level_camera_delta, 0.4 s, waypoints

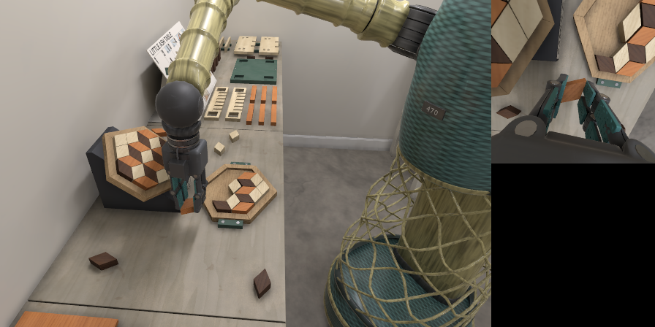R -123 496 557, -1 100 -1, 98 1 -21, 30. Base. Camera 584, 0 58 81, 100 0 0

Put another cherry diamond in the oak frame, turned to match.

R547505562500531499491 B500500500
